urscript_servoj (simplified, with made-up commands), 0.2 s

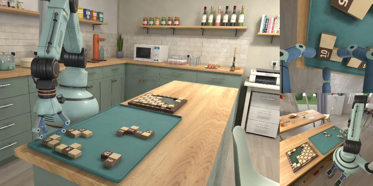R joints 148 45 106 6 34 -46, -440 -265 887, -1 0 -100, -28 -96 0, 47, tips 0 -31 133, 27 16 133, -27 16 132. Torso joints 291. Base. Camera -940 -890 1245, 87 44 -24, 46 -89 5
servoj([2.5744, 0.7923, 1.8506, 0.1088, 0.5944, -0.8085])
rq_move(171)
set_thumb([0.000, -0.031, 0.133])
set_index([0.027, 0.016, 0.133])
set_middle([-0.027, 0.016, 0.132])
set_torso([0.291])
set_base([0.000, 0.000, 0.0000])

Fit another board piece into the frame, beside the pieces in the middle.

servoj([2.5728, 0.8203, 1.8463, 0.1130, 0.5717, -0.8032])
rq_move(172)
set_thumb([0.000, -0.032, 0.133])
